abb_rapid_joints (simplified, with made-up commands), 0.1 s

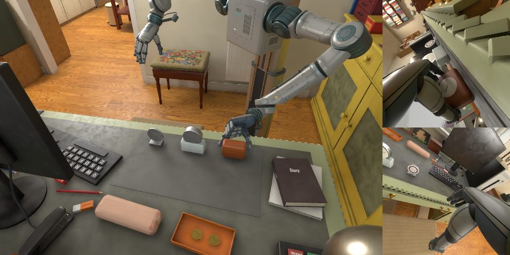R joints 156 -1 13 104 11 -19 -11, 580 -70 982, 0 0 -100, 93 37 0, 93, tips 15 -10 122, 21 103 119, 4 105 123, -13 105 119, -28 101 98. L joints 148 79 -18 121 -64 66 -138, 500 429 805, 67 70 -24, -72 69 0, 53, tips 13 3 122, 16 -98 120, 7 -33 70, -8 -29 64, -17 -31 57. Torso joints 747. Camera 912 853 1410, -37 -65 -66, -86 51 -3
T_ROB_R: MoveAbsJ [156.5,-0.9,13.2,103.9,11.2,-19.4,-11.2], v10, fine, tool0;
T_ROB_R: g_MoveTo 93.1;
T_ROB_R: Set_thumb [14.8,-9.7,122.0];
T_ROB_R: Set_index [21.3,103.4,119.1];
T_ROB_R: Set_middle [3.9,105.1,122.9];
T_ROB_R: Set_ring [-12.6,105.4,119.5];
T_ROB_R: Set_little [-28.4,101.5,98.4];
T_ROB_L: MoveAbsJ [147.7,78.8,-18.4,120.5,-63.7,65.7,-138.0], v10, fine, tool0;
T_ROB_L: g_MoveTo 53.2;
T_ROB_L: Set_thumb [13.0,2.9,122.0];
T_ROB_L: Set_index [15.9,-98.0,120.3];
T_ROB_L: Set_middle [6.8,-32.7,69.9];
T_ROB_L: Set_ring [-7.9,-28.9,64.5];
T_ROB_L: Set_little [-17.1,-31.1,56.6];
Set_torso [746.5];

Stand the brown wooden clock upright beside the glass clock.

T_ROB_R: MoveAbsJ [156.4,-0.9,13.3,103.8,11.2,-19.4,-11.2], v10, fine, tool0;
T_ROB_L: MoveAbsJ [147.2,79.6,-18.3,120.7,-64.5,65.9,-138.4], v60, fine, tool0;
T_ROB_L: g_MoveTo 38.4;
T_ROB_L: Set_thumb [17.5,-10.8,123.0];
T_ROB_L: Set_index [15.9,-90.9,122.2];
T_ROB_L: Set_middle [6.8,-32.9,69.8];
T_ROB_L: Set_ring [-8.2,-29.2,63.2];
T_ROB_L: Set_little [-16.2,-30.3,57.6];
